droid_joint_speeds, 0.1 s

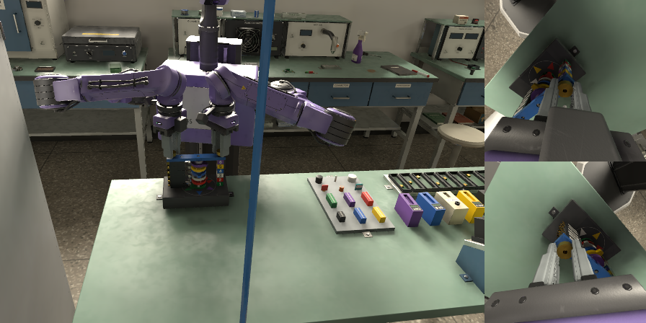R joints 103 37 100 126 67 122 164, 331 -69 166, 0 0 -100, -91 42 0, 23. L joints 93 35 111 131 -23 -134 -73, 301 72 166, 0 1 -100, 66 75 0, 23. Torso joints 620. Base. Camera 1267 162 698, -86 -2 -51, -6 100 5

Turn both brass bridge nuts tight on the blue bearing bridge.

[0.00, 0.00, 0.00, 0.00, 0.00, 0.00, 0.00, 1.00, 0.00, 0.00, 0.00, 0.00, 0.00, 0.00, 0.00, 1.00, 0.000, 0.000, 0.000, 0.00]
